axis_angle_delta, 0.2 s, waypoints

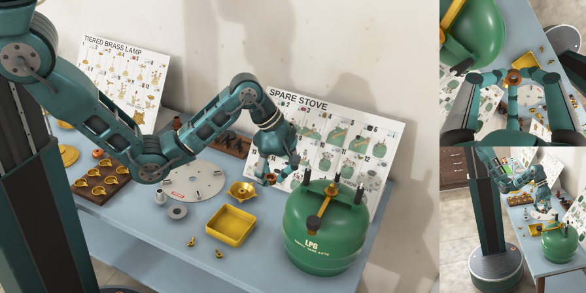R 442 303 244, 0 0 -100, -94 -35 0, 25, tips 0 -20 153, 19 11 152, -19 11 152. Base. Camera 717 -436 928, -39 69 -61, 87 49 0

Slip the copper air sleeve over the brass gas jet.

position: 4.1 0.7 3.6; rotation: -0.01 0.00 -1.00 1.0; gripper: 1.1; thumb: 0.0 0.6 -0.2; index: -0.7 -0.4 -0.3; middle: 0.8 -0.6 -0.4
base: 0.0 0.0 0.0
